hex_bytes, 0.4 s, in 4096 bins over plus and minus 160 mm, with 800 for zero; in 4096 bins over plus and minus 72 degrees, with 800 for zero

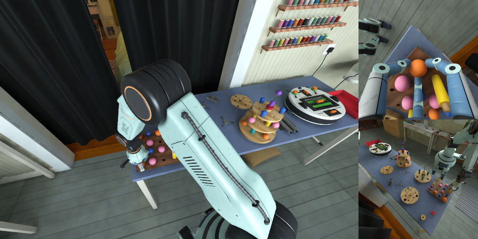R -200 712 334, 0 100 0, -43 0 90, 33, tips 0 -25 146, 22 12 146, -21 12 146. Base. Camera 745, 0 74 67, 100 0 0

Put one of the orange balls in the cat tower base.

7E480652D7FE80081CDEA8008008007F880C7F8800800800800800800
